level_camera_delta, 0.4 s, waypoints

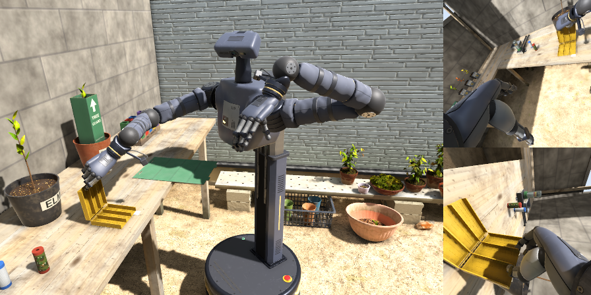R -495 547 998, -67 73 14, -21 0 -98, 23, tips 15 18 124, 15 70 125, 7 43 71, -10 41 63, -21 39 57. L 78 337 848, 0 100 0, 84 0 54, 96, tips 15 12 123, 21 -106 124, 4 -106 125, -13 -107 122, -28 -104 102. Base. Camera 688, -1 39 92, 100 4 0

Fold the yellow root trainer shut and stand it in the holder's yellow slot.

R555510488507500536496t500503500i500497500m500500500r500500500l500500500 L500500500
